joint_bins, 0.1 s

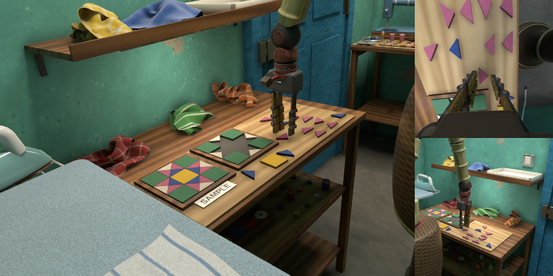R joints -12 22 41 97 0 19 99, 509 100 809, 0 0 -100, -100 -4 0, 35. Torso joints 261. Camera -150 893 1273, 72 -54 -43, -63 -77 -9

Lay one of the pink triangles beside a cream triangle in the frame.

128 129 129 127 128 126 128 68 128
